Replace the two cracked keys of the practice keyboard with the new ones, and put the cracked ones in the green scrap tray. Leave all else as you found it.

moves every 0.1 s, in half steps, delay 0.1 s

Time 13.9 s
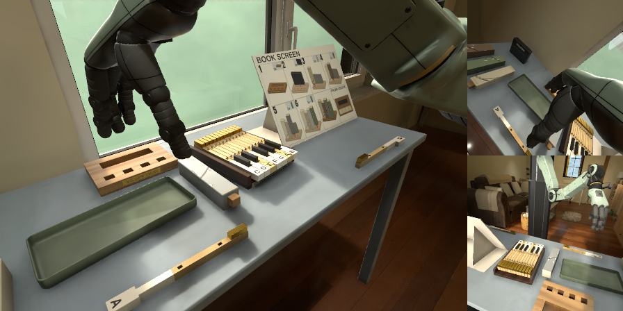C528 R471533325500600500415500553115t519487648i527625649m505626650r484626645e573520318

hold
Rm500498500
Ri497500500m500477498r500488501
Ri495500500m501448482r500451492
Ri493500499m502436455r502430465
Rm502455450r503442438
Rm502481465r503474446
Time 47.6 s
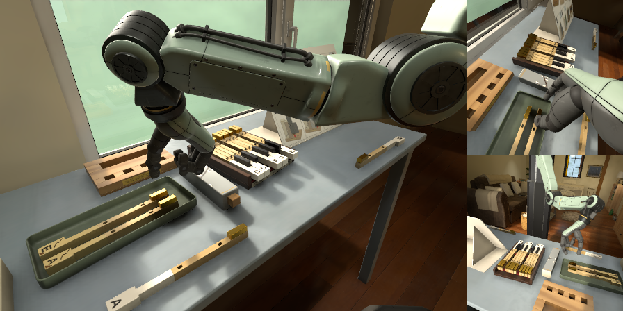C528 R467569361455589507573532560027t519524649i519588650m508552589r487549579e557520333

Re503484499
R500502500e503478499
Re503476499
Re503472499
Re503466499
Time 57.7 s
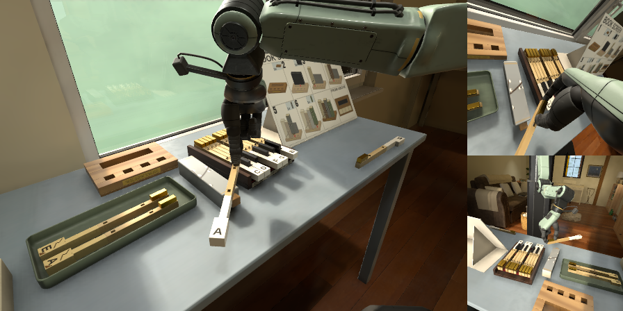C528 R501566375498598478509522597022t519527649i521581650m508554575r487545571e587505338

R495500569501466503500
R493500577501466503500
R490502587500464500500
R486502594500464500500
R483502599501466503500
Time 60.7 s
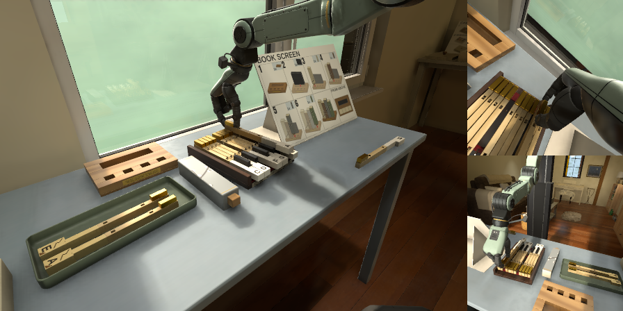C528 R494574441515598484432522570022t519527649i521581650m508554575r487545571e570487376

R500512500
R500512500
R500514500
R500516500
R500514500
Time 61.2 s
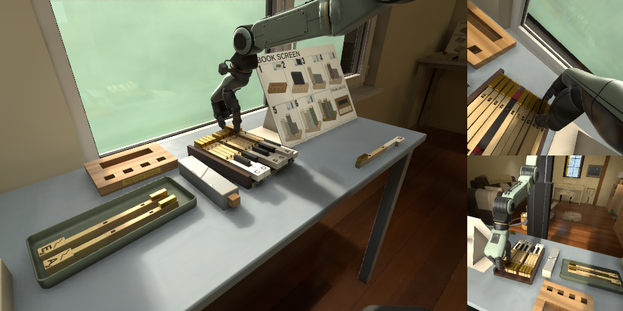C528 R494578441515597483432522570022t519527649i521581650m508554575r487545571e568486377

R500512500
hold
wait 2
Rt501510498i502489497
Rt500499500i500499500
Ri500501500
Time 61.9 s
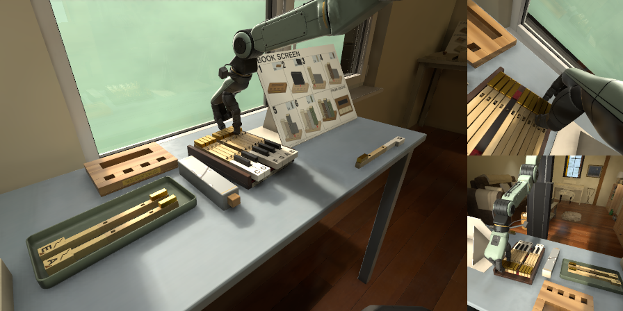C528 R494580441515597484432522570023t519525649i521581650m508554575r487545571e567485378

hold
Rt500501500i500501500
Rt500499500i500501500
Rt500496500i499505500m500500501
Rt501497499i499506499m500499506r500501504
Rt501499499i499504499m500499507r500501505
Ri500501500m500500507r500501505
Rt501501500m499500507r500502505
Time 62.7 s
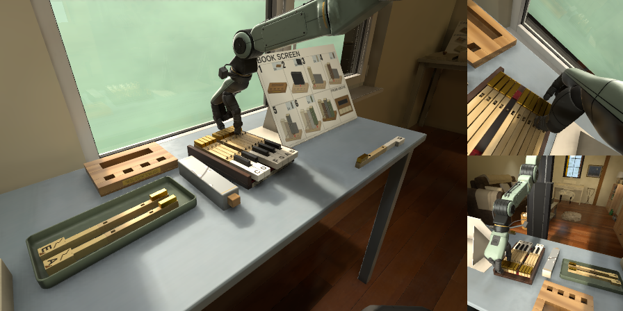C528 R494580441515597484432522570030t519522649i520588650m508553581r487546574e567485378

Rm499499506
Rt500501500
Rt500502500m500500502
hold
R500490500m500500501
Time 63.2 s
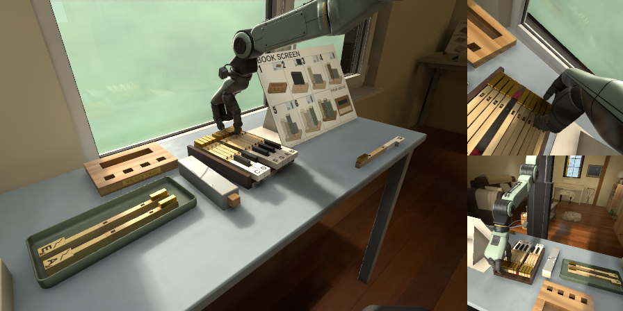C528 R494580441515597484432522570028t520523649i520588650m508552588r487548579e567485378

R500470500m500500501
R501450498
R501438496
R504442479498494499500
R515460452498486499500
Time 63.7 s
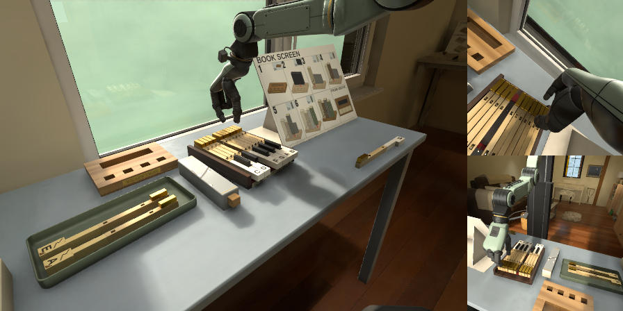C528 R494568440515598484432522570027t520524649i520588650m508552589r487548579e571489374

R527476437500480500500
R552486443500472500500
R575496456498466499500
R586504464497462498500
R587506469498462499500
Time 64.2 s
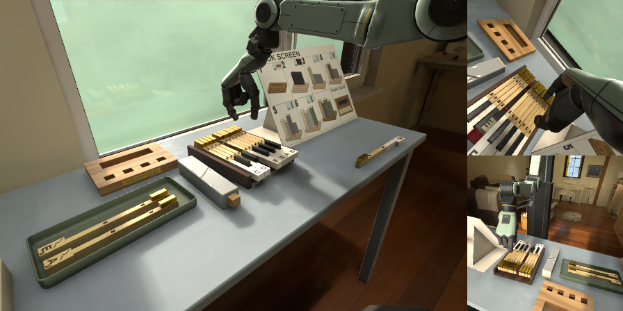C528 R508563426518598489417521551027t520524649i520588650m508552589r487548579e585500362

R588506472498464499500
R591508471498464499500
R591508474498462499500
R591508474498462499500
R590508476498464499500
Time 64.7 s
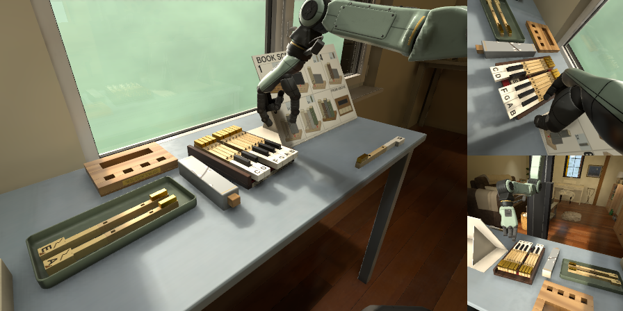C528 R533565419520598496404521519027t520524649i520588650m508552589r487548579e601506352

R588508476498464499500
R586506475498462499500
R586506475499462497500
R583506476499464497500
R579506475498464499500
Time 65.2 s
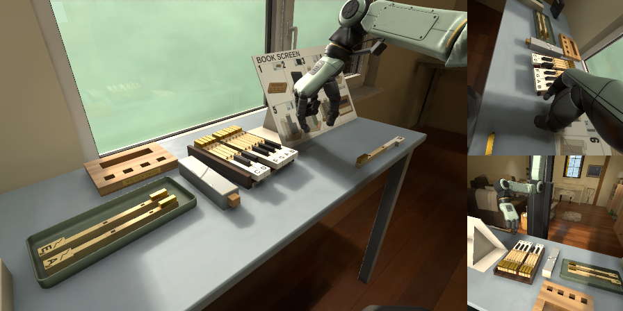C528 R557566412520598504403521484027t520524649i520588650m508552589r487548579e610508343

R575504477498462499500
R570504477499462497500
R565504478499464497500
R560510478499464497500
R554526480499468497500
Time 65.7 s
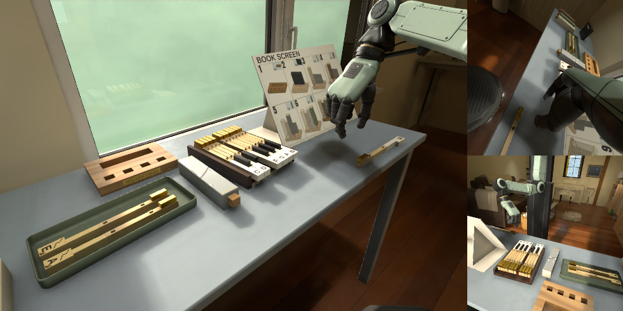C528 R576567406517598511415520452027t520524649i520588650m508552589r487548579e614509337

R542540484498474499500
R525546490498486499500
R509542497499496497500
R503524499499498497500
hold
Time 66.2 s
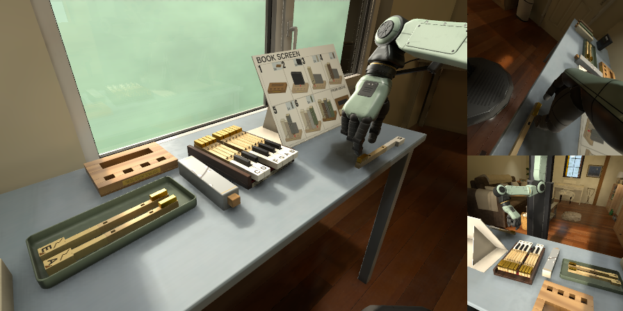C528 R584577403516598513424521439027t520524649i520588650m508552589r487548579e615509335

hold
R500502500
R499516502
R499530502
R500532500
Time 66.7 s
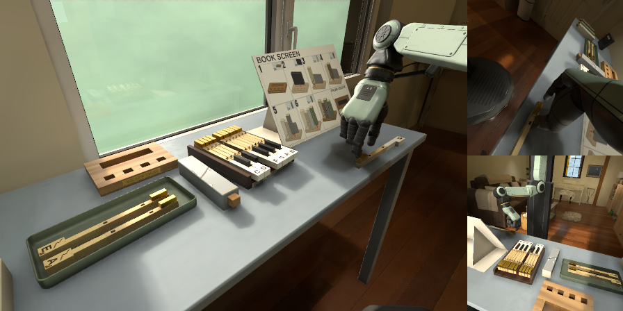C528 R584580403516598513424521439027t520524649i520588650m508552589r487548579e615509336

R500528500
R500524500
R500522500
R500512500
R500504500
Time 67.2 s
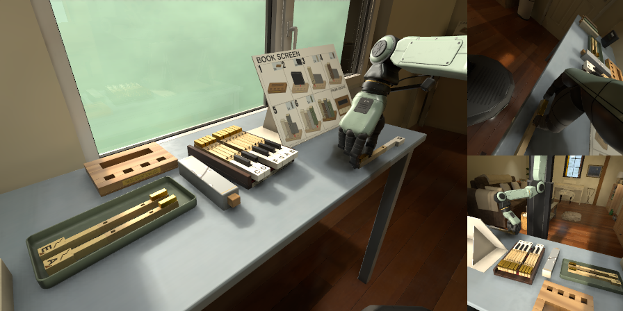C528 R584587403516598513424521439027t520524649i520588650m508552589r487548579e614509337

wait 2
Rt500503500i500496500
Rt500504500i500495500
R500500500i500495500
Rt499505500i499499500
hold
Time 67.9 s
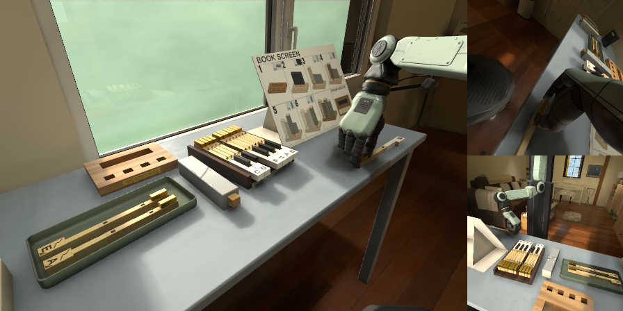C528 R584587403517598513424521439024t520526649i520585650m508552589r487548579e614509337

Rt500505500
Rt500501500i500498500
R500502500t500509498i501489498m500500499r500500499
Rt501518496i503481496m500500496r500500497
Rt502525493i504476493r500500496
Rt502524494m500500496
Rt502524494i504476493m500500496r500500497
Rm500500496r500500497
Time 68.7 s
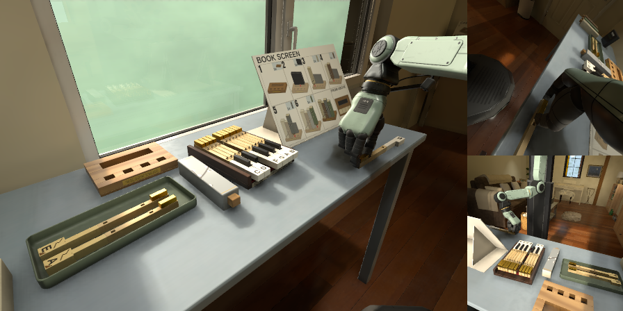C528 R584587403517598513424521439020t520528649i520583650m508553584r487548575e614509337

Rm500500496r500500497
Rm500500496r500501497
hold
Rm500500497r500501497
hold
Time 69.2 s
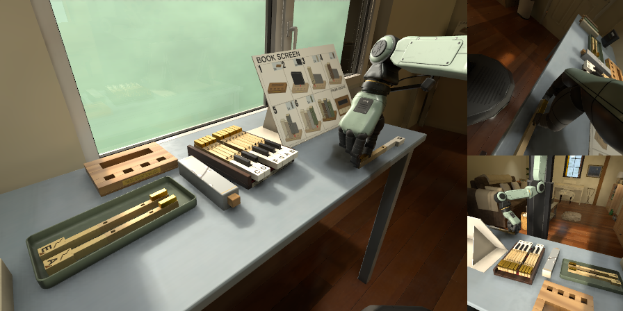C528 R584587403517598513424521439020t520528649i521583650m508553578r487549571e614509337

Rm500501498r500501498
hold
Rm500501499r500502499
Rt501521495r500497501
Rr500497501
Ri503477493
Rr500498501
Rr500498501
Rt501518496r500498501
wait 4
R502488501
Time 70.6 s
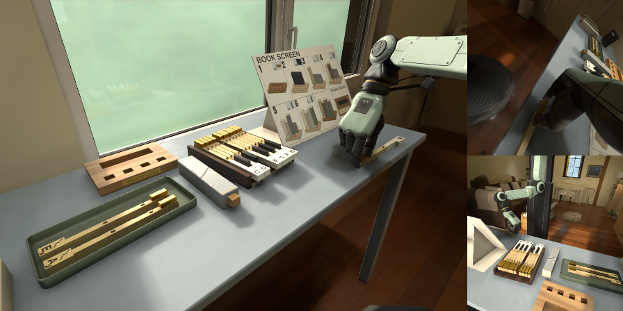C528 R584587403517598513424521439021t520528649i520582650m508554576r487545571e614509337

R502472501
R500458500
R499448497
R501450498
R500462500
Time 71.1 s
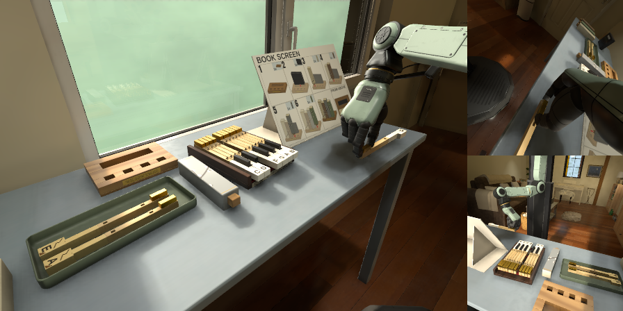C528 R584578403516598513424521439022t520527649i520582650m508554576r487545571e615509335

R500480500
R499494502
hold
hold
R482488502500502500500
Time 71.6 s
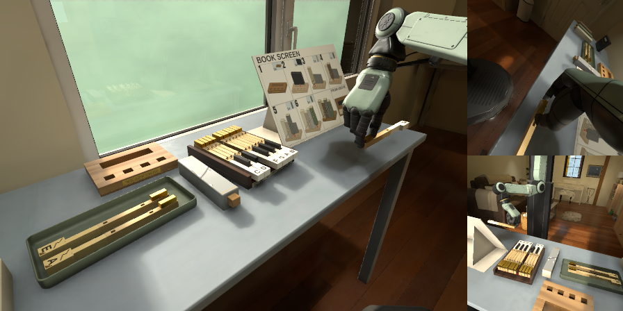C528 R584573403516598513424521439022t520527649i520582650m508554576r487545571e615509335

R461478508500504500500
R435478515500512500500
R416482521500524500500
R411488523500532500500
R412496521502536501500
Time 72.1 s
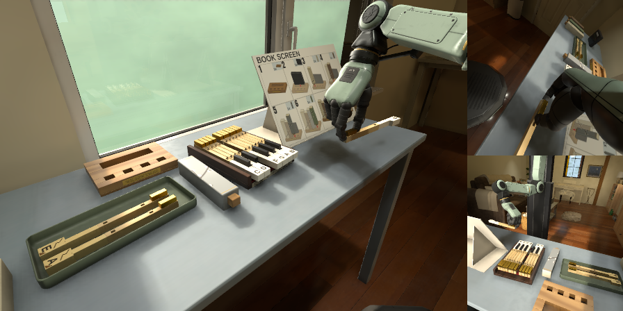C528 R570568406518598511418521447022t520527649i520582650m508554576r487545571e612509340

R415500520502538501500
R415498520502538501500
R415500520501538503500
R414500522501538503500
R414500522502538501500
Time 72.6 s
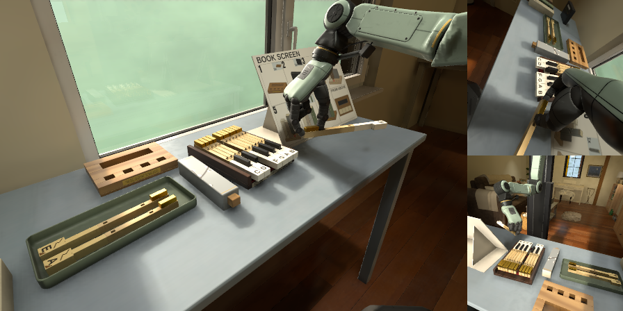C528 R546568412522597504405522479022t520527649i520582650m508554576r487545571e606507347

R415500520502538501500
R415500520502538501500
R415498520502538501500
R414498522502538501500
R415500523502538501500
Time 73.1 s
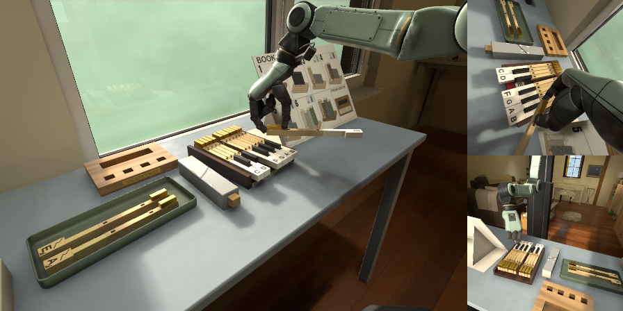C528 R522568417523597496404523514022t520527649i520582650m508554576r487545571e596504355

R416500521502540501500
R416500521502538501500
R416498521503538502500
R416498521503538502500
R417500520502536501500
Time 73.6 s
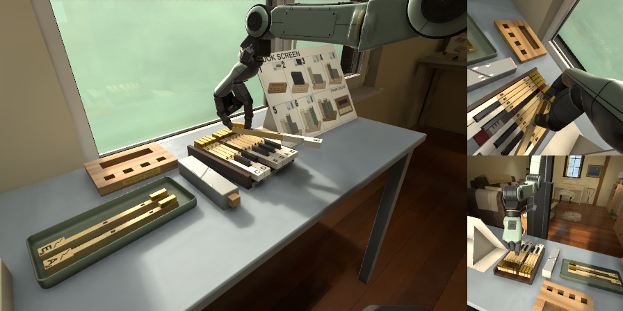C528 R499568423520597488415523548022t520527649i520582650m508554576r487545571e580498363

R422502520502534501500
R444512516502526501500
R467520510502516501500
R488514504
R497504501502502501500
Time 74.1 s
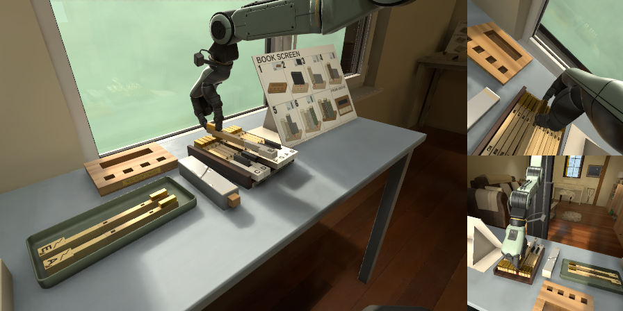C528 R481571427517597483431524569022t520527649i520582650m508554576r487545571e563486370

hold
hold
R506500509
R512500515
R509502511498500499500
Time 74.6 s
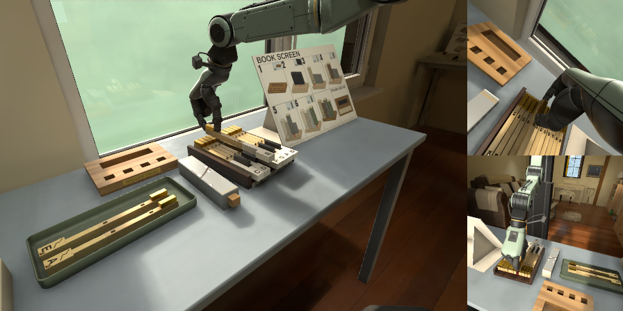C528 R481571427516597484432523570022t520527649i520582650m508554576r487545571e563486370

R505502503
R500504500
R500508500
R500510500
R501510498
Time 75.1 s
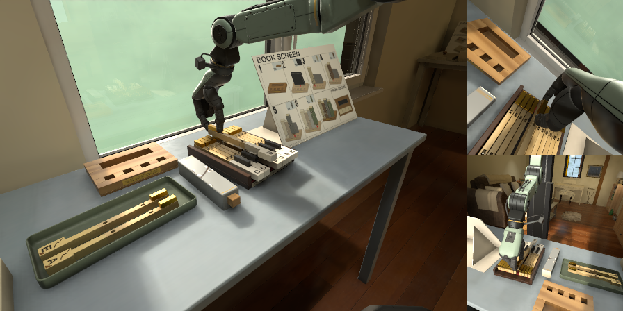C528 R482572429516597483432523569022t520527649i520582650m508554576r487545571e563486371

R500506500
hold
hold
hold
R501506498
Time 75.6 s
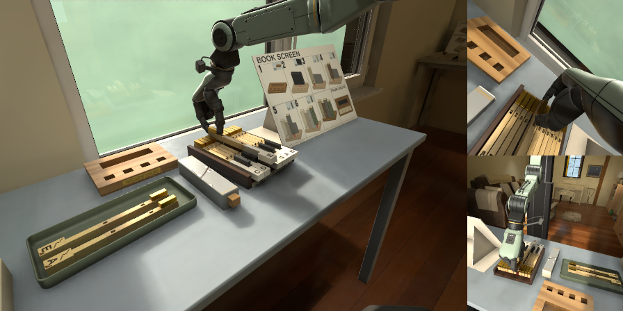C528 R482574429516597483432523569022t520527649i520582650m508554576r487545571e563485372

R501512498
R500514500
R499512502
R500514500
R500516500
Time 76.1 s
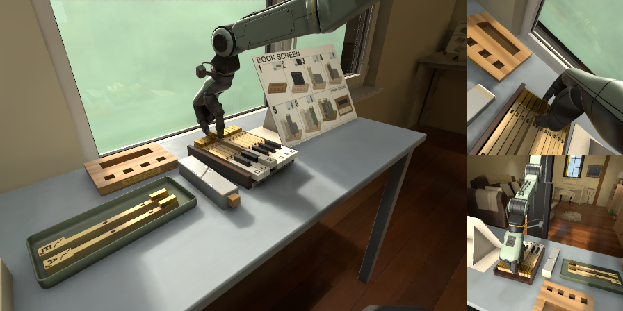C528 R482577429516597483432524569022t520527649i520582650m508554576r487545571e561484372

R500514500
R500510500
hold
hold
hold
Rt501510498i502489497
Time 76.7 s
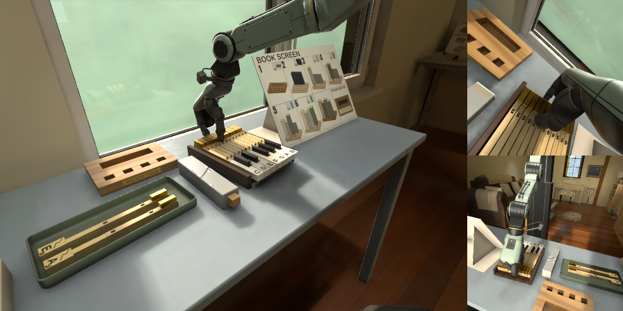C528 R482580429516597483432523569022t520527649i520581650m508554576r487545571e560482374

R500502500t500501500i500499500
Rt500499500i500501500
R500500500
Rt500500499i500501500
Ri500501500
Rt500498500i499503500
hold
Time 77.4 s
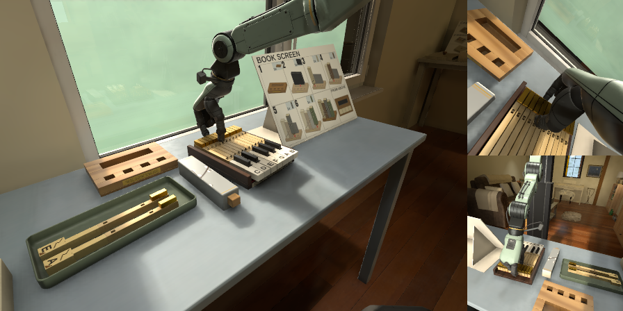C528 R482580429516597483432524569026t520524648i520584650m508554576r487545571e560482374

Ri500501500
Rt500498500
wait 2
R500484500t500495500i500504500m500499504r500501503
R500464500t500491500i499508500m500499507r500501505
R501450498t500491500i499511500m500500507r500501505
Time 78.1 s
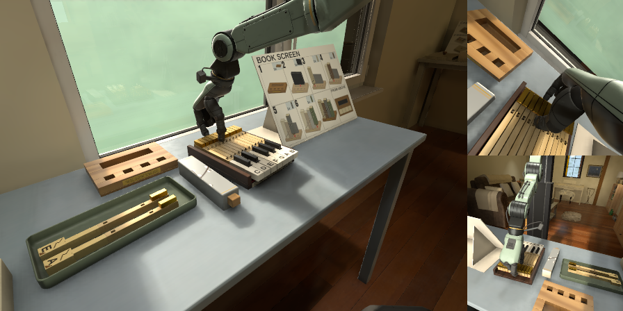C528 R482579429516597483432523569029t519522649i520587650m508554577r487546571e560483373

R504444498t500491500i500512500m500500507r500502505
R509440489t500493500i500509500m500500506r500502504
R517442478t500496500m500499505
R528446465i500502500
R536448457i500501500r500500501
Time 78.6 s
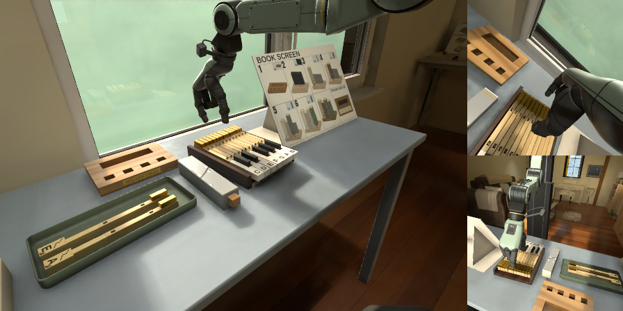C528 R484563426516597484432523570049t519509649i519602650m508553588r487548579e568490367

R533456457m500500501
R524468468
R514482483
R506494494
hold
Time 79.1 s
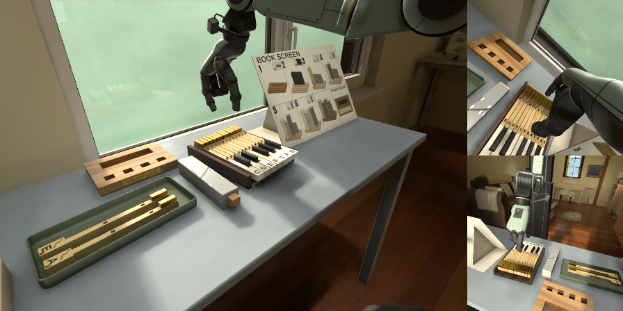C528 R492553417516597484432523570049t519509649i519603650m508552590r487548580e577497359

hold
hold
hold
hold
hold
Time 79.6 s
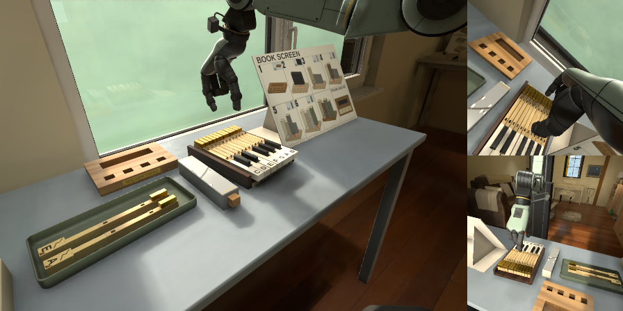C528 R492553417516597483432523569050t519509649i519603650m508552590r487548580e577497360

hold
hold
hold
hold
hold
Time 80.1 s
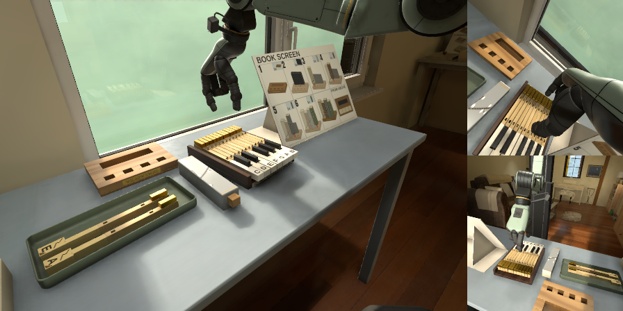C528 R492553417516597483432524569050t519509649i519603650m508552590r487548580e577497360

hold
hold
hold
hold
hold
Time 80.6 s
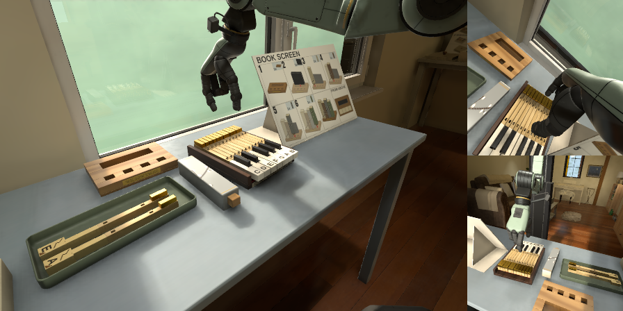C528 R492553417516597483432524569050t519509649i519603650m508552590r487548580e577497360

done
